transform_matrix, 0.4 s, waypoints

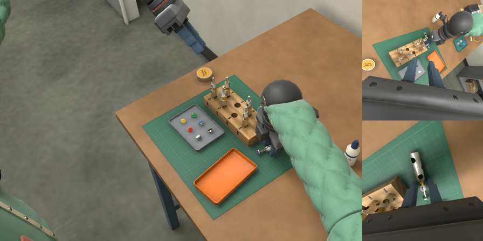R 756 19 14, 1 9 -100, -14 -99 -9, 25. L 676 231 248, 34 -58 -74, -56 -76 33, 26. Camera 365 -438 869, 21 60 -77, 89 -45 -11
right matrix: 0.990 -0.138 0.013 0.756 -0.139 -0.986 0.092 0.019 0.000 -0.093 -0.996 0.014; gripper: 0.025
left matrix: 0.755 -0.559 0.343 0.676 -0.301 -0.760 -0.576 0.231 0.582 0.332 -0.742 0.248; gripper: 0.026

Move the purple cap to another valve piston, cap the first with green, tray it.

right matrix: 0.990 -0.138 0.014 0.755 -0.139 -0.986 0.092 0.019 0.001 -0.093 -0.996 0.014; gripper: 0.000
left matrix: 0.755 -0.559 0.342 0.676 -0.301 -0.760 -0.576 0.231 0.582 0.332 -0.742 0.248
